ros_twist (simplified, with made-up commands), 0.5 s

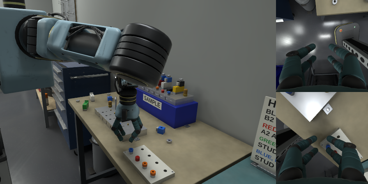R 302 -265 918, 0 1 -100, 60 -80 -1, 23, tips 19 -20 131, 19 19 131, -19 19 130, -19 -19 130. L 246 449 1030, 0 0 -100, -25 -97 0, 32, tips 19 24 131, 19 -24 131, -19 -24 131, -19 24 131. Base. Camera -93 -752 1288, 64 71 -30, 74 -67 2

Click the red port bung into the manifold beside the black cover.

right_twist: {linear: {x: -0.053, y: -0.123, z: -0.009}, angular: {x: 0.00, y: -0.01, z: -0.62}}
right_gripper: {position: 0.023}
right_thumb: {thumb_x: 0.000, thumb_y: 0.000, thumb_z: 0.000}
right_index: {index_x: 0.000, index_y: 0.000, index_z: 0.000}
right_middle: {middle_x: 0.000, middle_y: 0.002, middle_z: 0.002}
right_ring: {ring_x: 0.000, ring_y: 0.000, ring_z: 0.000}
left_twist: {linear: {x: -0.001, y: -0.001, z: 0.001}, angular: {x: 0.00, y: 0.00, z: 0.00}}
left_gripper: {position: 0.032}
left_thumb: {thumb_x: 0.000, thumb_y: 0.000, thumb_z: 0.000}
left_index: {index_x: 0.000, index_y: 0.000, index_z: 0.000}
left_middle: {middle_x: 0.000, middle_y: 0.000, middle_z: 0.000}
left_ring: {ring_x: 0.000, ring_y: 0.000, ring_z: 0.000}
cmd_vel: {linear: {x: 0.000, y: 0.000}, angular: {z: 0.000}}
